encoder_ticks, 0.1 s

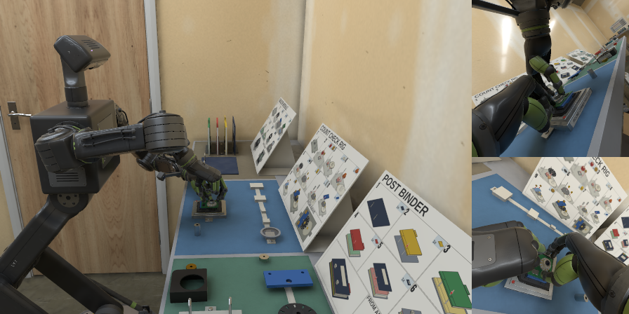R joints 105 23 -112 124 -126 83 -66, 432 -53 52, 7 -1 -100, 99 -12 7, 35, tips 14 20 125, 23 70 125, 7 70 125, -10 41 64, -22 39 59. L joints 23 38 -50 120 32 -16 10, 428 -23 34, 44 -62 -65, -37 54 -76, 0, tips 21 -44 80, 17 -51 125, 6 -43 75, -10 -40 66, -22 -39 60. Torso joints 373. Base. Camera 446 -1166 565, 6 95 -32, 100 -6 1
3247,2313,773,3462,609,2998,1300,35,14,20,125,23,70,125,7,70,125,-10,41,64,-22,39,59,2306,2476,1481,3416,2409,1864,2160,0,21,-44,80,17,-51,125,6,-43,75,-10,-40,66,-22,-39,60,373,0,0,2048

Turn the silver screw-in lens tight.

3255,2347,764,3478,584,2936,1225,32,15,23,124,23,70,125,7,71,125,-10,41,66,-21,39,59,2306,2473,1476,3408,2408,1862,2159,0,21,-45,80,17,-49,124,6,-44,75,-10,-40,66,-22,-39,60,373,0,0,2048
